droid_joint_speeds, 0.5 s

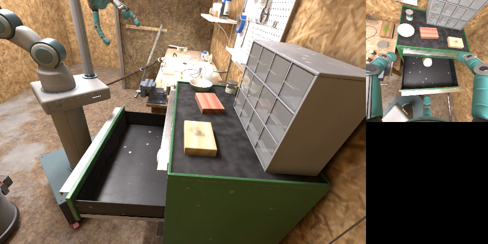R joints -58 -51 12 126 -24 56 137, 346 228 591, 60 33 -73, 36 -93 -12, 167, tips 0 -93 179, 81 47 179, -81 47 179. Camera 1098 -174 693, -55 62 -56, 70 71 10

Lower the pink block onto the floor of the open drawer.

[0.03, 0.81, 0.17, -0.57, -0.40, 0.05, 0.46, 0.24, 0.000, 0.023, 0.001, -0.021, -0.013, 0.001, 0.020, -0.012, 0.001]
